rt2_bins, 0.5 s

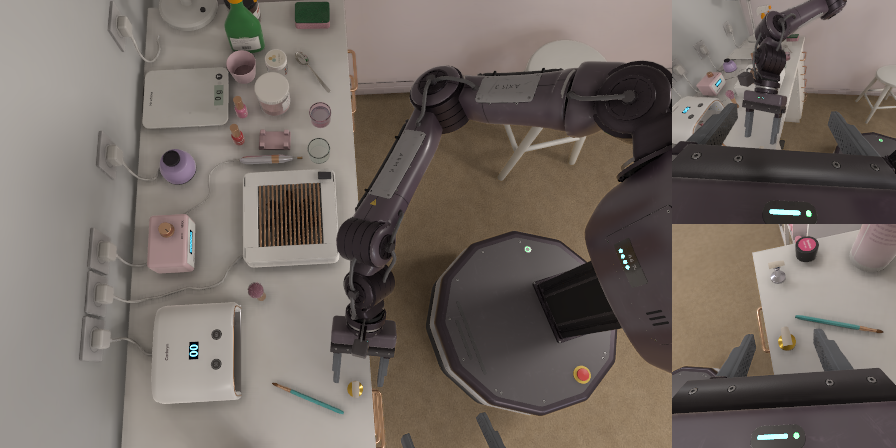R 532 0 82, 27 65 -71, 92 -38 0, 70. L 444 109 281, 1 -93 -37, -97 8 -21, 110. Camera 569 -12 1060, -8 -27 -96, -95 30 0

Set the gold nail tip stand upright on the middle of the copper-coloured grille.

0 133 140 92 128 129 144 140 128 128 128 128 128 128 0
